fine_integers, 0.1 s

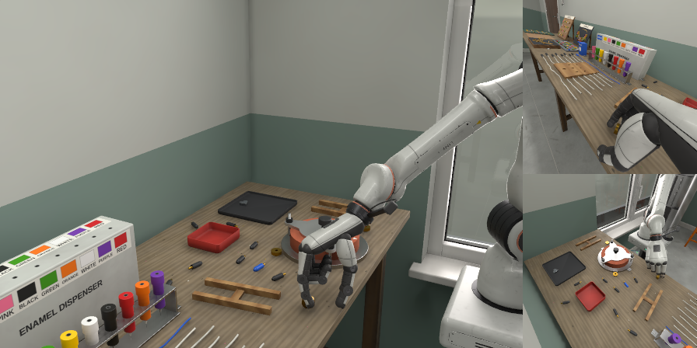R 404 341 32, -17 34 -92, 85 53 4, 26, tips 21 33 176, 22 100 178, 9 62 105, -14 57 94, -31 55 85. Base. Camera 46 1217 648, 48 -81 -33, -86 -50 -1
40450,34135,3199,-13523,-24507,-3187,2634,2077,3338,17638,2155,10008,17849,899,6196,10525,-1381,5670,9352,-3061,5506,8499,0,0,0

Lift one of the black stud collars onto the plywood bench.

40935,33526,3174,-13446,-24529,-3003,2655,2098,3360,17634,2139,9985,17842,891,6180,10470,-1385,5679,9360,-3035,5498,8499,0,3,1
